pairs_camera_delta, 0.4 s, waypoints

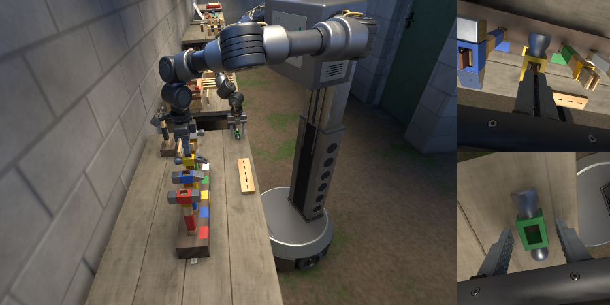R 52 -122 1481, 5 80 59, 100 -8 2, 56. L -150 -10 889, 5 80 59, -5 -59 81, 4. Base. Camera 818, -5 -80 -59

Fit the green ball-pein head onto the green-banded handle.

R: position x=+0 y=+13 z=+9 rotation rx=+0.0 ry=-0.1 rz=+0.1 grip=-38 | L: position x=+1 y=+19 z=+14 grip=-4 | base forward=+0 left=+0 turn_left=+0.0
